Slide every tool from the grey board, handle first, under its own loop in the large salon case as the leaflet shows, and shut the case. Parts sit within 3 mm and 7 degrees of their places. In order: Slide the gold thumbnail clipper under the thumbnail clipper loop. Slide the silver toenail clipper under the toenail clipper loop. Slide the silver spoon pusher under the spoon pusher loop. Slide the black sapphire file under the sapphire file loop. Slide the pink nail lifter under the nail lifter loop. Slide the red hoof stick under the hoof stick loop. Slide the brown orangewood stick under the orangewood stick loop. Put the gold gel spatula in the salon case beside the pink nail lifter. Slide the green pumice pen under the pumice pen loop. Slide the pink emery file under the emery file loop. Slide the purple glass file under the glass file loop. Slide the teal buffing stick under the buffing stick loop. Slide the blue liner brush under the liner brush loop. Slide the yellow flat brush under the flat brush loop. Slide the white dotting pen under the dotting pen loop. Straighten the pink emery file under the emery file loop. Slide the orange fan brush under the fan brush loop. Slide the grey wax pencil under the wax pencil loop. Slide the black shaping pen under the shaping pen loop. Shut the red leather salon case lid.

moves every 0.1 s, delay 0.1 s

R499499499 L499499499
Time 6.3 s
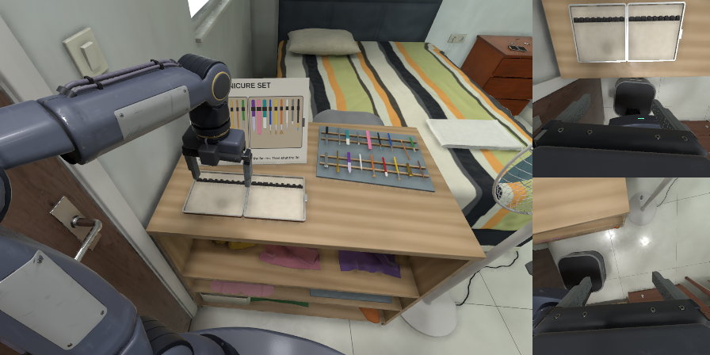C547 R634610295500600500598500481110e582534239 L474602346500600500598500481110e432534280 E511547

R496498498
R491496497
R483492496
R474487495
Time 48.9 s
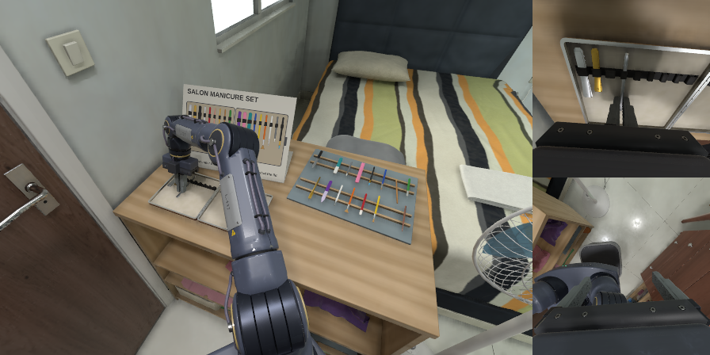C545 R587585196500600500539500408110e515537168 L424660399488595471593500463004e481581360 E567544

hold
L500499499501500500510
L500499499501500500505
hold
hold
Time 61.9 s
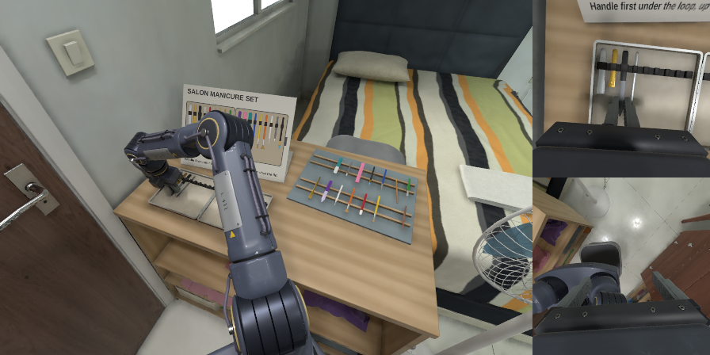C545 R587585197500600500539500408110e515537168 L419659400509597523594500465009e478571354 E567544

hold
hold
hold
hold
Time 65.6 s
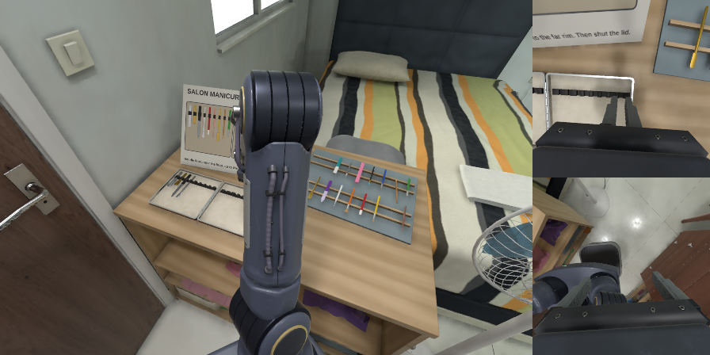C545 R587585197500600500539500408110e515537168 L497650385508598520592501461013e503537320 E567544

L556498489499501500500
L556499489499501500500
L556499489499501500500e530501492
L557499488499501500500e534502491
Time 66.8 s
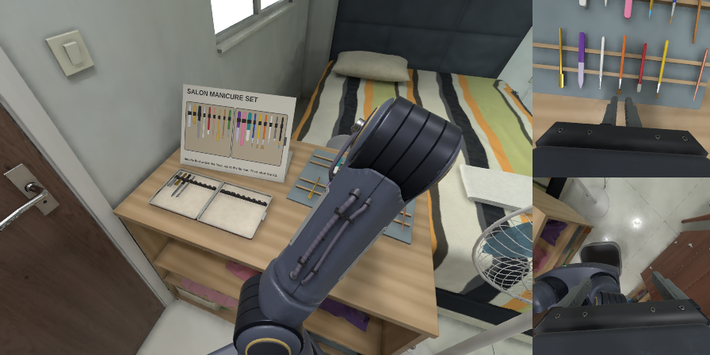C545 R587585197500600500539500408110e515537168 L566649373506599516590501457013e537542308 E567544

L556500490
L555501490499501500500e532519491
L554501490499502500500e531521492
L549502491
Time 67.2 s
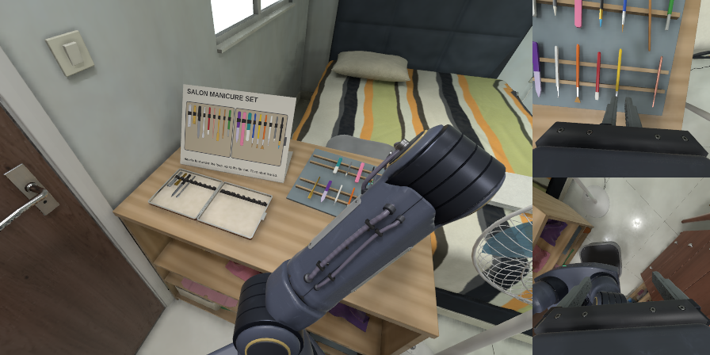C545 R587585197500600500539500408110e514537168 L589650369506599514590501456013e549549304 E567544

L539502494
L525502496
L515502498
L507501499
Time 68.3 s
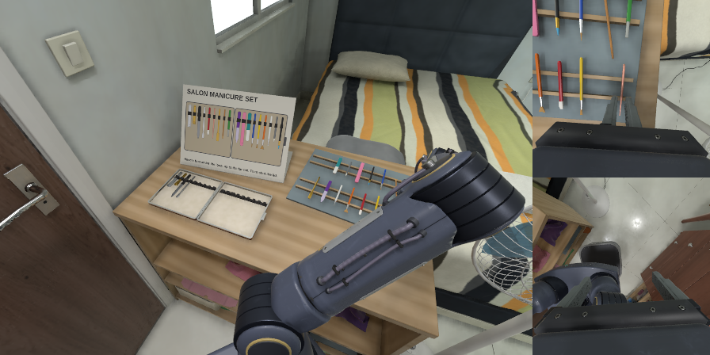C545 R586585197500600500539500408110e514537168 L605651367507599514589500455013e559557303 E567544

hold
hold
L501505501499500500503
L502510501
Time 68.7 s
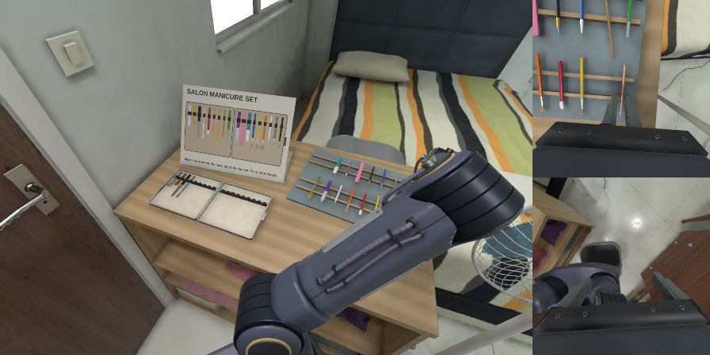C545 R586585197500600500539500408110e514537168 L605651367507599514589500455013e559557303 E567544

L501513502
L500512501
L500509500
L500506499
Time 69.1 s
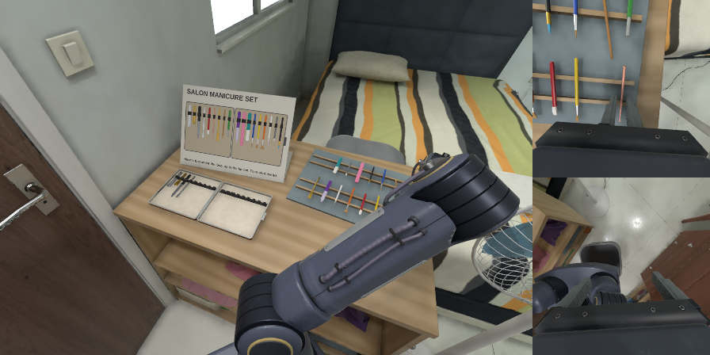C545 R586585197500600500539500408110e514537168 L605657367507599513589500455016e561559305 E567544

L499503500
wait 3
L499499500500500500484
hold
hold
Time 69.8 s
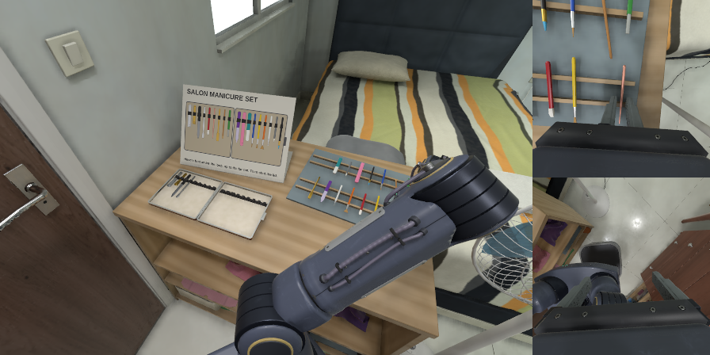C545 R586585197500600500539500408110e514537168 L605658367507599513589500455016e561560305 E567544

hold
hold
hold
L499496499
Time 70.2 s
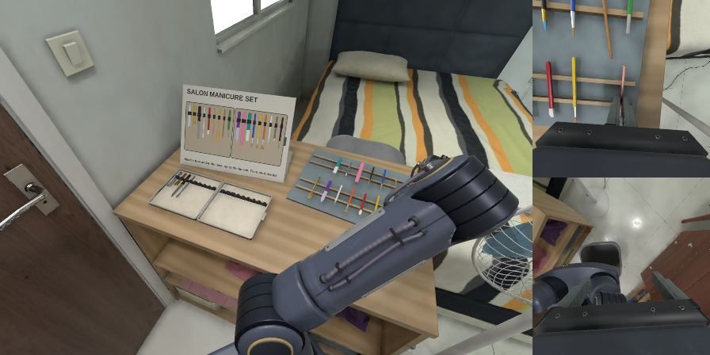C545 R586585197500600500539500408110e514537168 L605658367507599513589500455004e561560305 E567544

L499490499
L493487500
L484488502
L470491504
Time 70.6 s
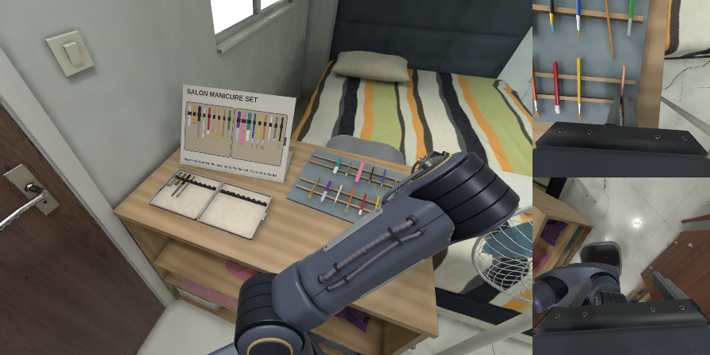C545 R586585197500600500539500408110e514537168 L604654367507599513589500455004e560558305 E567544

L458493506500499500500
L449494507e477480502
L446495507500499501500
L445496507
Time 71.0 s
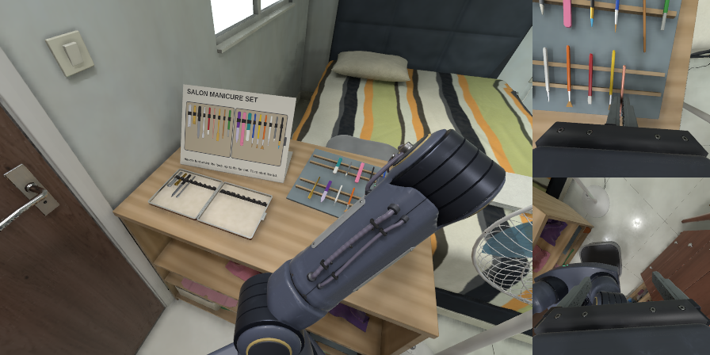C545 R587585197500600500539500408110e514537168 L587652370507599513590499456004e552551306 E567544

L444497507500499501500
L443498507
L444498507499499500500
L444498507
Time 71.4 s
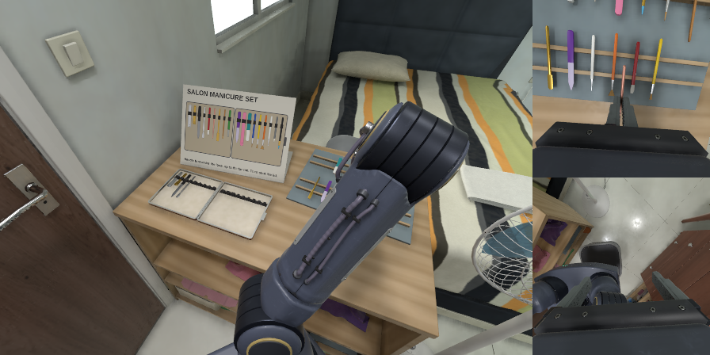C545 R587585197500600500539500408110e515537168 L564651373506599513590500457004e540544309 E567544

L443498508500499500500
L444498507500499501500
L444499507500499501500e472493507
L445499507e472495507
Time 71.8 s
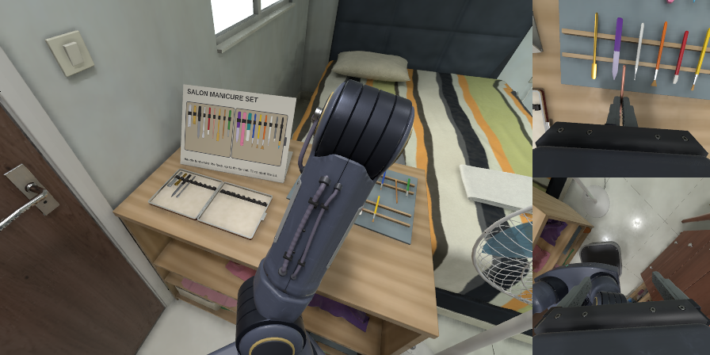C545 R587585197500600500539500408110e515537168 L542650376506599512591500458004e526539313 E567544

L444499508500499500500e471496508
L445499507
L444500507500499500500
L444500507500499501500
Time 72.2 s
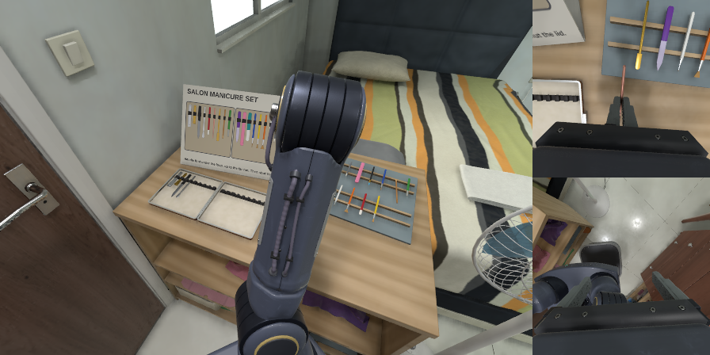C545 R587585197500600500539500408110e515537168 L519650379506599512591499458004e514537316 E567544

L443500507500498501500
L446500507
L446500507
L444500508500499500500
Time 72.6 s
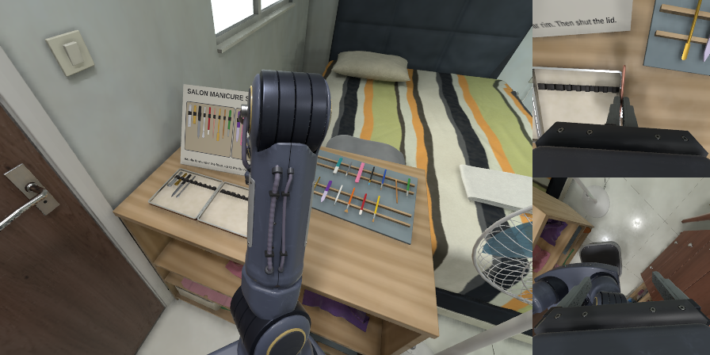C545 R587585197500600500539500408110e515537168 L496651382505599512592500460004e505537320 E567544

L445501507
L446501507500499501500
L446501507500499501500
L444502508
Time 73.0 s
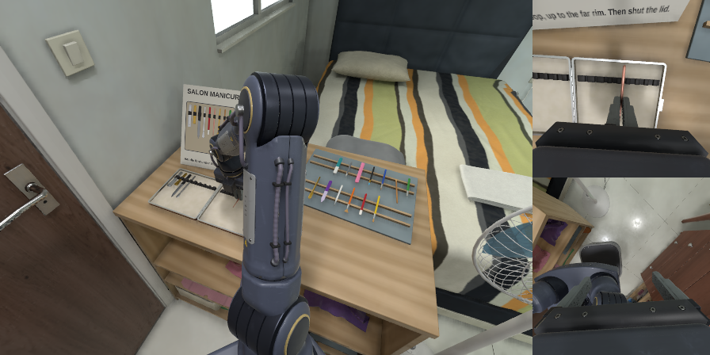C545 R587585197500600500539500408110e515537168 L474651385505599512592500461004e502541327 E567544

L444503507500499500500
L444503507e489524531
L445503507500499500500
L448504506500499501500
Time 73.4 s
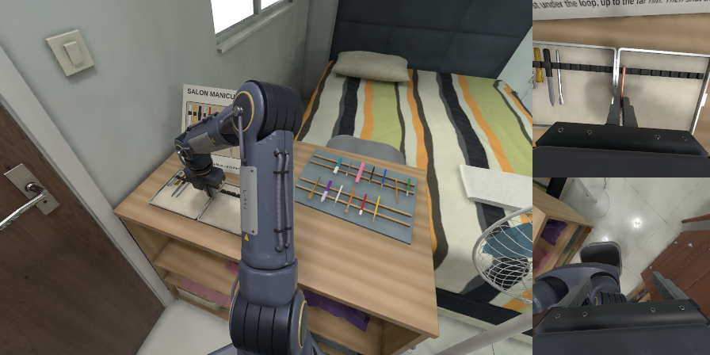C545 R587585197500600500539500408110e515537168 L451652388505599511593499462004e499549338 E567544

L452505505500499501500
L462506504
L472507503
L483509502
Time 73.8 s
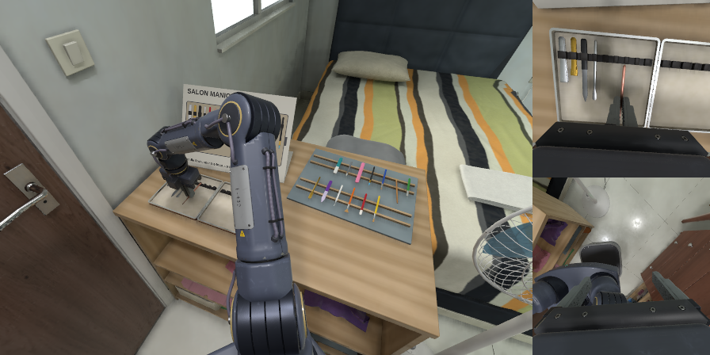C545 R587585197500600500539500408110e515537168 L433655390505599511593500463004e491559348 E567544

L493511500
L500509500
L501505499
hold
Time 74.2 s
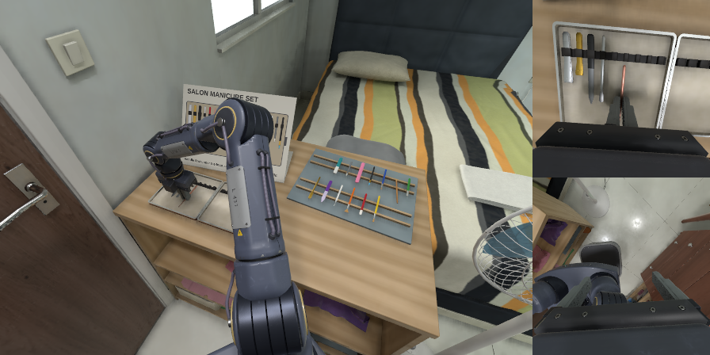C545 R587585197500600500539500408110e515537168 L431659391504599511593500463004e488563351 E567544

hold
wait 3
L501498499
hold
L501499499
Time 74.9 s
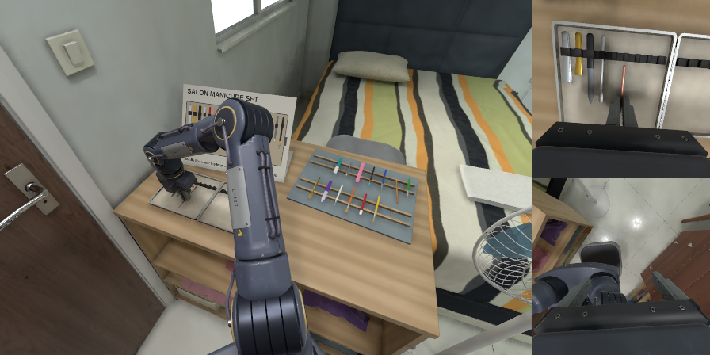C545 R587585197500600500539500408110e515537168 L431659390504599511593500463004e488563351 E567544

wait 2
L501501500500499500500
L501503500
L502502501
L502500501
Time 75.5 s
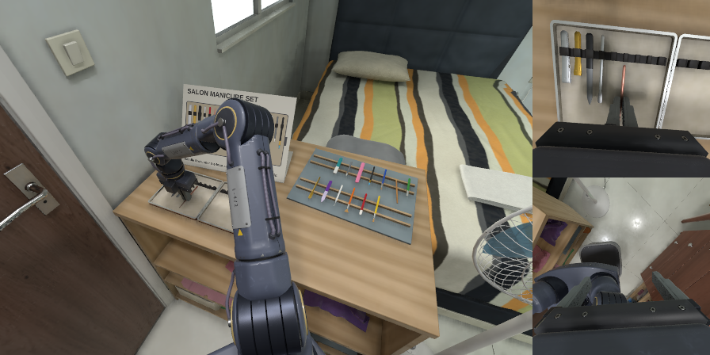C545 R587585197500600500539500408110e515537168 L431660391504599511593500464004e488563351 E567544

L502499503
L502499505
L504499508
L505499511
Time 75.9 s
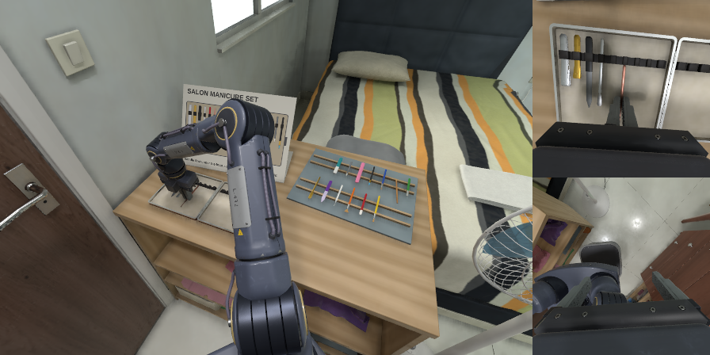C545 R587585197500600500539500408110e515537168 L432660392504599511593500464004e488564352 E567544

L506499513
L506499514
L506499514
L505499511
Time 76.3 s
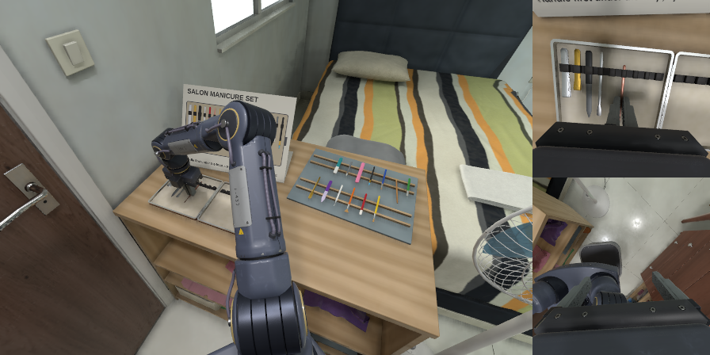C545 R587585197500600500539500408110e515537168 L434660397504599511593500464004e489565353 E567544

L503499506
hold
hold
hold
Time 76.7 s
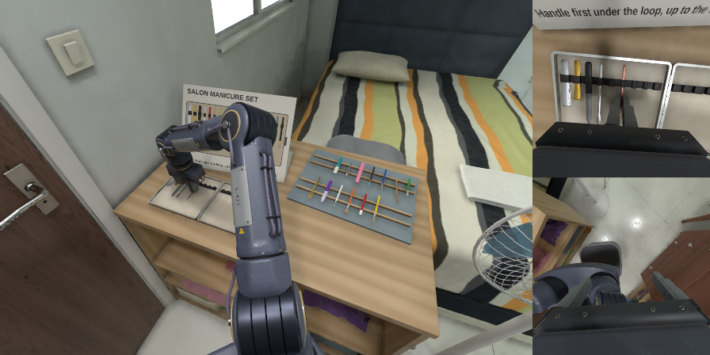C545 R587585197500600500539500408110e515537168 L435660400504599511593500464004e490567354 E567544

L500499499500500500510
L500499499500500500505
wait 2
L500496499
L500491499
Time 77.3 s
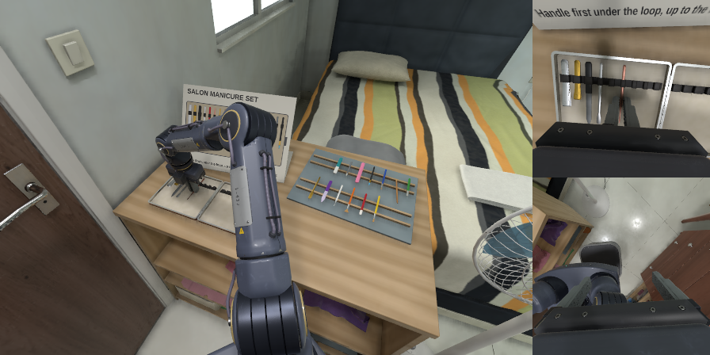C545 R587585197500600500539500408110e515537168 L435660400504599511593500464008e490567354 E567544

L506487498
L516486496e512487492
L529487494501501499500e519481488
L542488492502501499500
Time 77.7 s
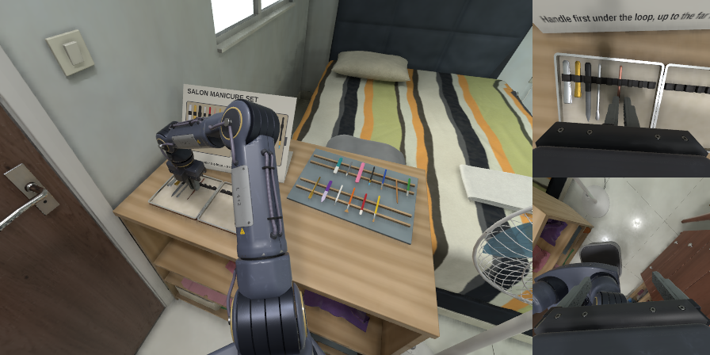C545 R587585197500600500539500408110e515537168 L438656400504599511593500464008e492563352 E567544

L551491490502501499500
L556493489
L557494489501501499500
L556494489502501499500
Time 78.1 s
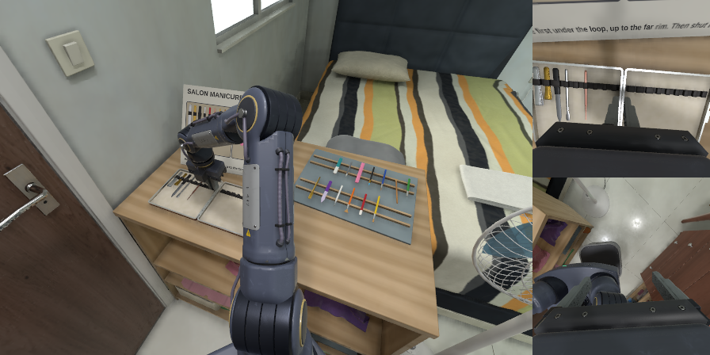C545 R587585197500600500539500408110e515537168 L457653397506599513593500463008e501553343 E567544

L556495489502501499500
L558495489502501499500
L558496489502502499500e509485474
L556496490
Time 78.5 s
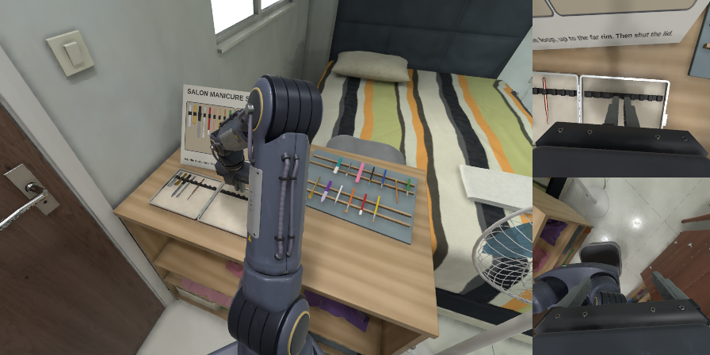C545 R587585197500600500539500408110e515537168 L480651393507598516592500461008e505543331 E567544

L556497490501501499500
L557497490502501498500
L557497489502501498500
L558497489502501499500
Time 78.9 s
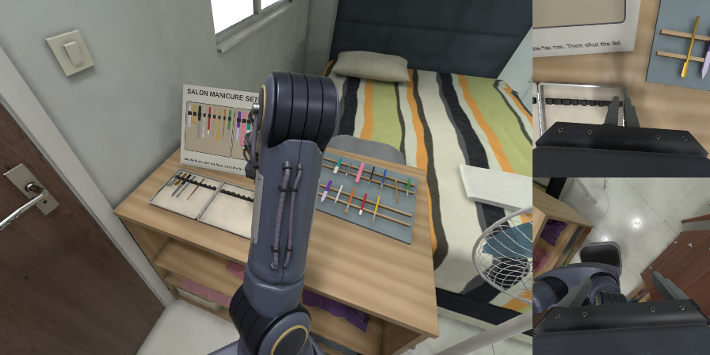C545 R587585197500600500539500408110e515537168 L503650389508598519592500460008e508539322 E567544

L557498489502502499500e523498487
L556498490e527500488
L556498490502501499500e528501488
L556499491502501499500
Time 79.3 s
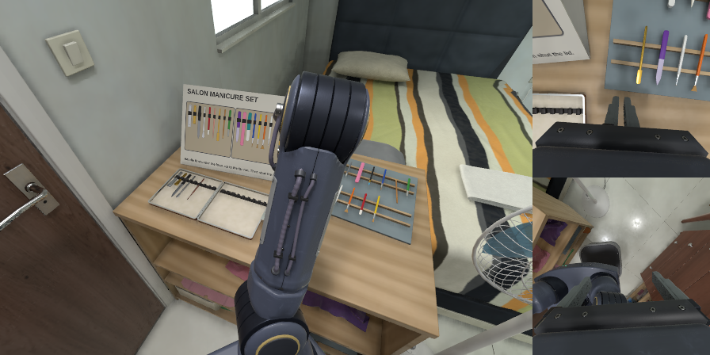C545 R587585197500600500539500408110e515537168 L526649385510597521591500458008e517538316 E567544

L556499490502501499500
L557500490502501499500
L556499491502502498500
L557500491502502498500
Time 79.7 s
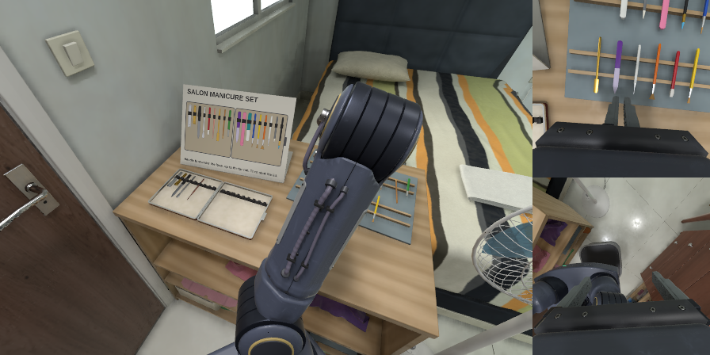C545 R587585197500600500539500408110e515537168 L549649381511597524590500457008e530539311 E567544

L551501493502501499500
L543502494
L531502497501500499500e521510492
L520502499501501499500
